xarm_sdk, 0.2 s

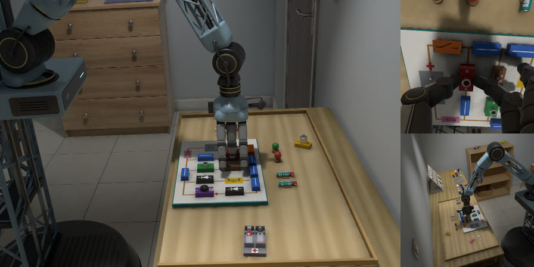R 663 -147 59, 0 0 -100, -5 -100 0, 21, tips 0 -25 175, 30 97 175, 0 20 177, -30 99 174. Base. Camera 578 -1379 708, -1 90 -43, 100 -2 -6
arm.set_servo_cartesian([663.0, -146.5, 58.6, 179.9, -0.2, -2.7])
arm.set_gripper_position(118)
arm.move_thumb(0.0, -24.6, 175.2)
arm.move_index(30.3, 97.0, 175.5)
arm.move_middle(0.0, 19.9, 177.1)
arm.move_ring(-30.3, 99.4, 174.4)
base.move(0.0, 0.0, 0.0)

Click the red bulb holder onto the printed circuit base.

arm.set_servo_cartesian([662.1, -146.3, 55.5, 179.9, -0.2, -2.6])
arm.set_gripper_position(31)
arm.move_thumb(0.0, 8.1, 158.3)
arm.move_index(30.3, 96.0, 175.3)
arm.move_middle(0.0, -27.8, 148.3)
arm.move_ring(-30.3, 96.3, 175.4)
